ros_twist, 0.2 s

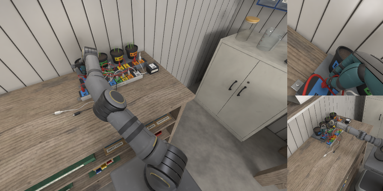R 718 120 83, 10 24 -97, 99 1 11, 0, tips 13 32 105, 13 47 106, 5 37 62. Base. Head -30 49. Camera 7 119 569, 57 -34 -75, -51 -86 0

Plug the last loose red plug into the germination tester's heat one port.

twist: {linear: {x: -0.001, y: -0.002, z: -0.010}, angular: {x: 0.00, y: 0.00, z: 0.00}}
gripper: {position: 0.000}
thumb: {thumb_x: 0.002, thumb_y: 0.015, thumb_z: -0.005}
index: {index_x: 0.005, index_y: -0.017, index_z: -0.004}
middle: {middle_x: 0.000, middle_y: 0.000, middle_z: -0.007}
cmd_vel: {linear: {x: 0.000, y: 0.000}, angular: {z: 0.00}}
head: {pan: 0.00, tilt: 0.00}
